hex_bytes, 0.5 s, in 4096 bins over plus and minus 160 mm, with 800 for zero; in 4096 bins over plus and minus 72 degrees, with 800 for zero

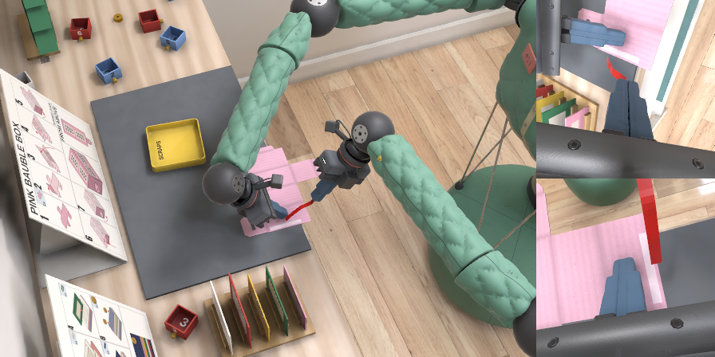R 8 1510 997, 58 80 17, 29 0 -96, 0. L 88 1431 992, -51 85 -15, 81 53 24, 0. Base. Camera 1534, -1 81 59, 100 1 0

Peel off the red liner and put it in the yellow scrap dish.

800800800800800800FFF7FA7FC7ED800800800FFF800800800
